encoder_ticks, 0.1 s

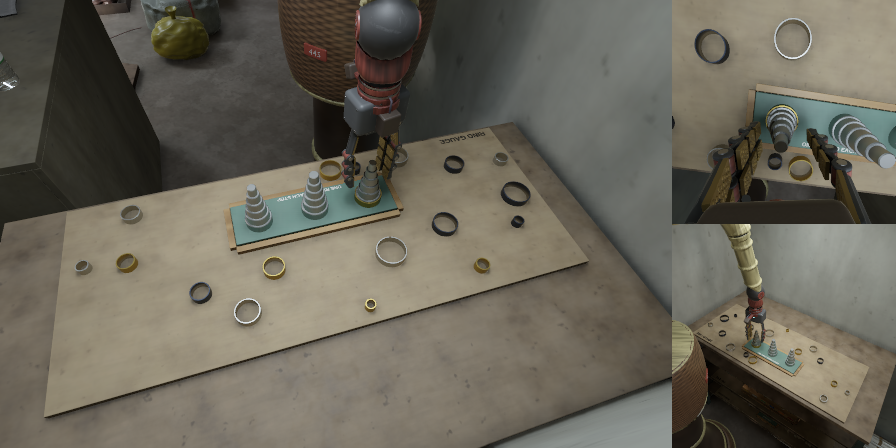R joints -33 24 43 97 0 16 -25, 429 261 95, 1 0 -100, 85 -53 0, 62. Torso joints 417. Camera 887 446 635, -50 -27 -83, -51 86 3
1671,2324,2537,3148,2044,2224,1768,62,417

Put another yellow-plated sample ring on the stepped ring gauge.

1701,2315,2553,3170,2046,2196,1645,62,417
